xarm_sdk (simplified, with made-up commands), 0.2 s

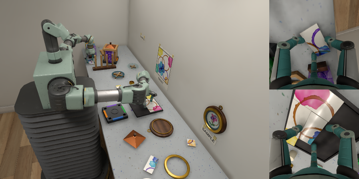R 578 23 27, 18 2 -98, -98 -11 -19, 74, tips 0 -45 147, 39 22 147, -39 22 147. L 256 794 14, 0 0 -100, -97 -23 0, 61, tips 0 41 147, 32 -19 146, -32 -19 146. Base. Camera 155 -910 876, 27 77 -59, 96 -29 6
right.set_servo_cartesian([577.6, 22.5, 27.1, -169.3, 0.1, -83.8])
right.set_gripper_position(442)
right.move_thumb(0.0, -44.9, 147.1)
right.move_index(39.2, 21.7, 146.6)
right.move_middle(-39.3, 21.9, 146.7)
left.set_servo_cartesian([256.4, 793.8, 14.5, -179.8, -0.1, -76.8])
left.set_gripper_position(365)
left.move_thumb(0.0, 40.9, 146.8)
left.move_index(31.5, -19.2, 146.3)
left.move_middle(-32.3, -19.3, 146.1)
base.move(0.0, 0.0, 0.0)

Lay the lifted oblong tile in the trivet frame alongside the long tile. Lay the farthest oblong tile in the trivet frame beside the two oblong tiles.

right.set_servo_cartesian([577.6, 22.6, 26.7, -169.3, 0.1, -83.8])
right.set_gripper_position(426)
right.move_thumb(0.0, -45.1, 147.1)
right.move_index(37.2, 21.7, 146.6)
right.move_middle(-37.0, 21.7, 146.7)
left.set_servo_cartesian([257.1, 793.4, 12.8, -179.7, -0.1, -76.9])
left.set_gripper_position(278)
left.move_thumb(0.0, 33.0, 145.7)
left.move_index(29.5, -13.4, 145.3)
left.move_middle(-30.2, -14.4, 145.2)
base.move(0.1, -0.1, 0.0)
